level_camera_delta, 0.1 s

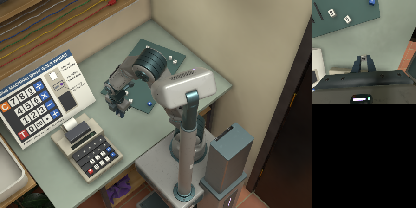R -214 1581 1036, 0 100 1, 78 1 -62, 17. Base. Camera 1674, -2 82 57, 100 3 0

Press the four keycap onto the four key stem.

R462486446499516500491 B500500500
